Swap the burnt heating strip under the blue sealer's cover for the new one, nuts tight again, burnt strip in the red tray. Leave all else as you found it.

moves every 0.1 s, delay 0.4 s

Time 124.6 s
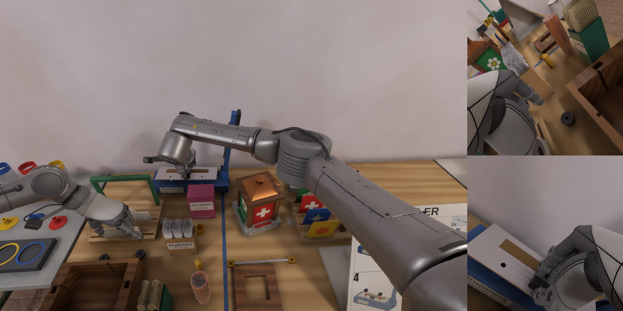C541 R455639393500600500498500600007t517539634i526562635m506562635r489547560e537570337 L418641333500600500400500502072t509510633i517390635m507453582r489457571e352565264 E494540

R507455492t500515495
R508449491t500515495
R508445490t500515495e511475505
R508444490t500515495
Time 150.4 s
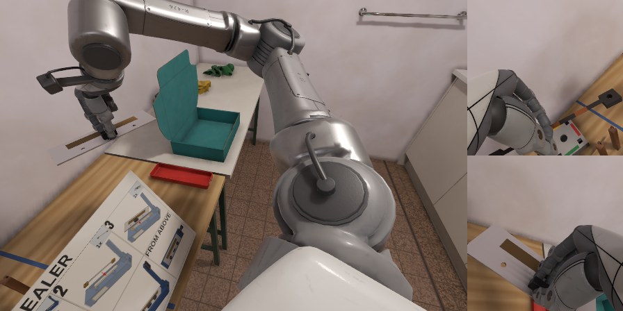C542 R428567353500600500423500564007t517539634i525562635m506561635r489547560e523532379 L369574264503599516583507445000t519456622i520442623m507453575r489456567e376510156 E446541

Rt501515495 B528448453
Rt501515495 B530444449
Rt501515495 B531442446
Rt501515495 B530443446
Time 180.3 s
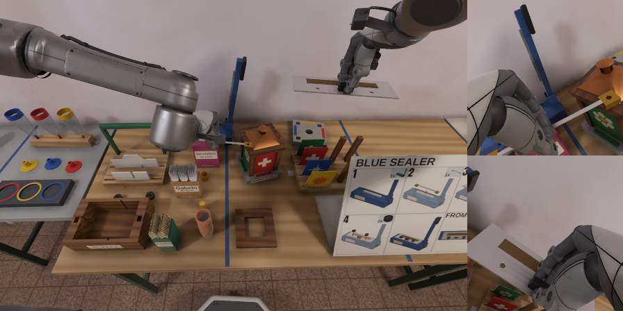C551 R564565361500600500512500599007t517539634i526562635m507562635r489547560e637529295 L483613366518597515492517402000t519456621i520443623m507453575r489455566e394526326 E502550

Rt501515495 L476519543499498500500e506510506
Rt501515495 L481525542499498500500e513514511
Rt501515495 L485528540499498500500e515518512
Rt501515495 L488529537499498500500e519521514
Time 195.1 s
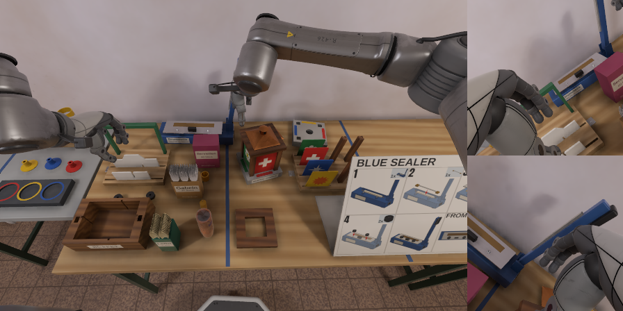C551 R508600381500600503489497599064t512511634i526591635m507591636r489543571e595540330 L425601344506599509493509401040t514477634i525421635m507421635r489457572e356512271 E502550

R533473479
R529476482499498500500
R523481485
R518485488
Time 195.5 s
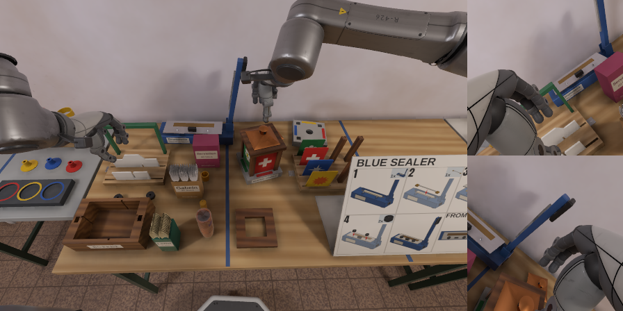C551 R523588371500600501486499599064t512511634i526591635m507591636r489543571e611532321 L425601344506599509493509401040t514477634i525421635m507421635r489457572e356512271 E502550

R511491493
hold
hold
hold
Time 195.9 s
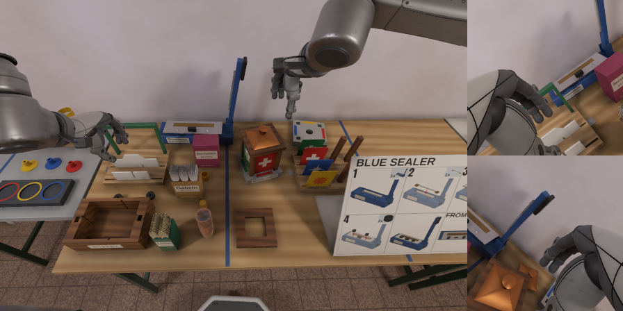C551 R533580365499600501485499599064t512511634i526591635m507591636r489543571e621528313 L425601344506599509493509401040t514477634i525421635m507421635r489457572e356512271 E502550

hold
hold
L501498498500500499500
L503500496498499497500
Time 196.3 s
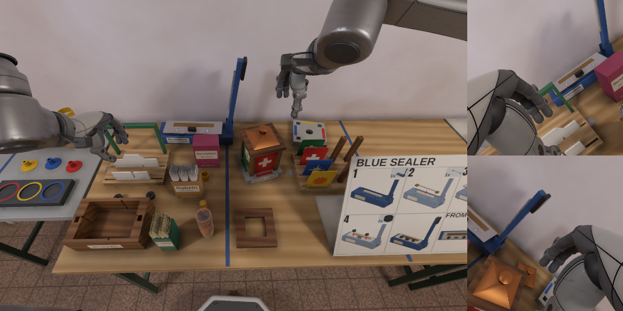C551 R534580365500600500485500599064t512511634i526591635m507591636r489543571e622527312 L425601344506599509493509401040t514477634i525421635m507421635r489457572e356512271 E502550

L507502493496496493500
L513503489493492488500
L518503485489488483500
L523503482486484478500
L527501481483480474500e497510503
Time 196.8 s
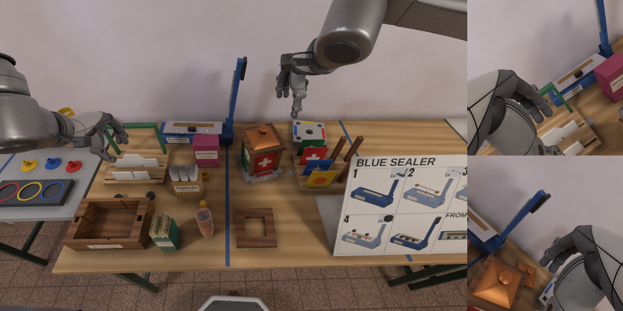C551 R534579365500600500485500599064t512511634i526591635m507591636r489543571e622527313 L426601343509599507495507400040t514477634i525421635m507421635r489457572e356513270 E502550

L529498480480476470500e497513501
L531493482476472467500e496512500
L532488485473467464500e496513499
L530483491469463463500e496514499
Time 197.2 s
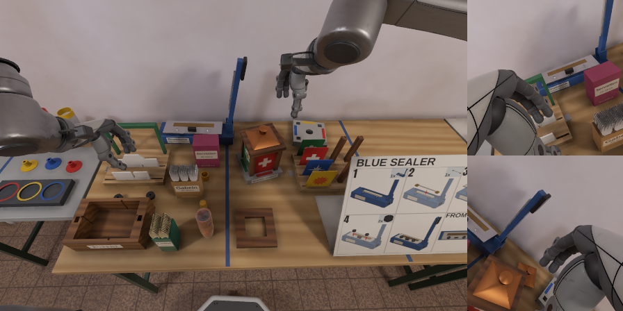C551 R534579365500600500485500599064t512511634i526591635m507591636r489543571e622527312 L435602336535593495515489402040t514477634i525421635m507421635r489457572e355515271 E502550

L526479497466460461500e496515497
L520476505463456460500e495515495
L511477512460453460500e496515494
L503479518457452461500e495515493
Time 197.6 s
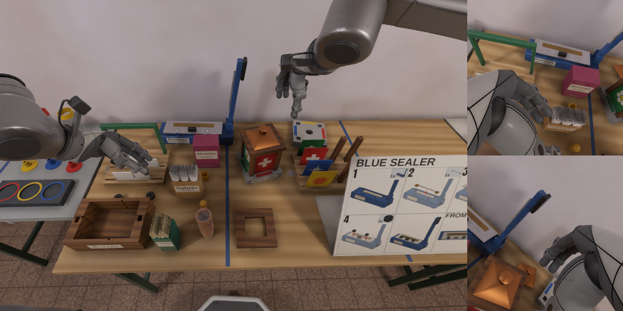C551 R534580365500600500485500599064t512511634i526591635m507591636r489543571e622527312 L450598330579561492538443427040t514477634i525421635m507421635r489457572e353520270 E502550

L494483524454451461500e494515492
L485489527453450461500e495514491
L476497527452449461500e494513488
L470504525451450462500e495513488
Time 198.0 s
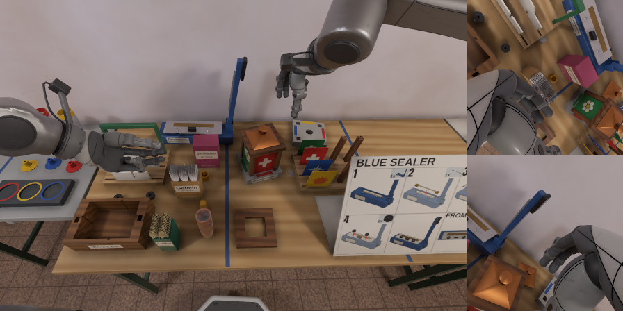C551 R534579365500600500485500599064t512511634i526591635m507591636r489543571e622527312 L457586335594515532517402495040t514477634i525421635m507420635r489457572e351526267 E502550

L466511521452451463500e496511489
Re499504502 L464516517453453465500e496510488
L462521512455454466500
L463524507458456468500
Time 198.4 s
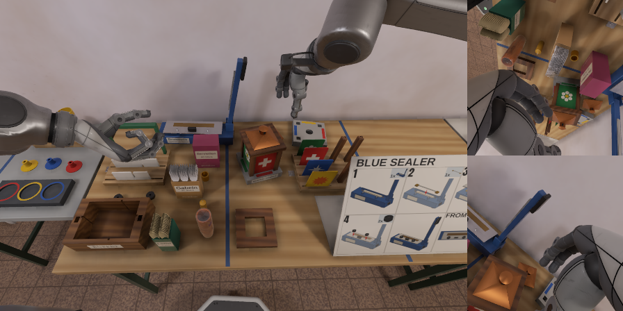C551 R534580365500600500485500599064t512511634i526591635m507591636r489543571e622527312 L448583348554514583446430547040t514477634i525421635m507420635r489457572e349530262 E502550

L465525502461458470500
L468525497464461472500
L472524494467464475500
L476521492471468478500
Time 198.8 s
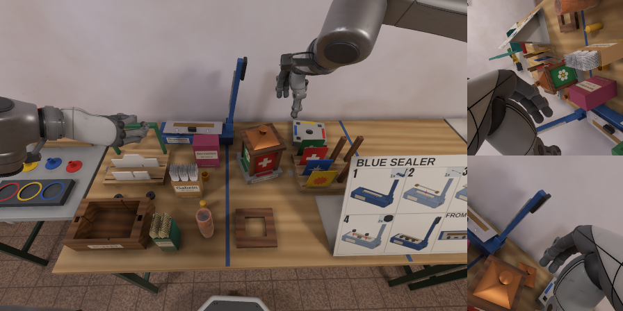C551 R534579365500600500485500599064t512511634i526591635m507591636r489543571e622528313 L430593355512558581401498516040t514477634i525421635m507420635r489457572e348533257 E502550

L480518491475472481500
L484516491480476485500
L488512492484481488500
L491509493488486492500
